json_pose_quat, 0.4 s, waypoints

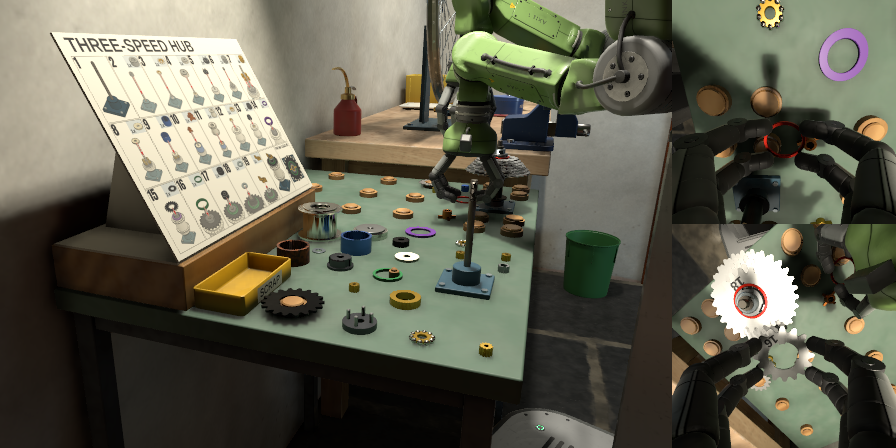R 322 27 954, 1 1 -100, 20 98 1, 45, tips 18 -30 146, 18 31 147, -18 31 147, -18 -32 147. L 245 142 842, 0 -1 -100, 93 38 0, 23, tips 18 21 130, 18 -19 130, -18 -17 130, -18 19 130. Base. Camera -244 1046 1111, 64 -71 -30, -74 -67 1
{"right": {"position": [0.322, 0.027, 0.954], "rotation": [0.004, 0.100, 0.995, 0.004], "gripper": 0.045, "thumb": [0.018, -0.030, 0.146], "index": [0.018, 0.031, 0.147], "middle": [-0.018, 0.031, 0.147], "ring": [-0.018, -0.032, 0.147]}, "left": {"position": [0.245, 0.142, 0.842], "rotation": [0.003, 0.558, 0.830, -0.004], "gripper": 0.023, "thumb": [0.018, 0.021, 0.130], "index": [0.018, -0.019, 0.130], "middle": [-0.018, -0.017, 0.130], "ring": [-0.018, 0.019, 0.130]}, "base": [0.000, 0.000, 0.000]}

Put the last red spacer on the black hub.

{"right": {"position": [0.262, 0.001, 0.961], "rotation": [0.000, 0.099, 0.995, 0.001], "gripper": 0.031, "thumb": [0.018, -0.024, 0.145], "index": [0.018, 0.019, 0.144], "middle": [-0.018, 0.019, 0.144], "ring": [-0.018, -0.018, 0.144]}, "left": {"position": [0.276, 0.137, 0.851], "rotation": [0.002, 0.559, 0.829, -0.001], "gripper": 0.009, "thumb": [0.018, 0.019, 0.129], "index": [0.018, -0.013, 0.128], "middle": [-0.018, -0.013, 0.128], "ring": [-0.018, 0.014, 0.128]}}
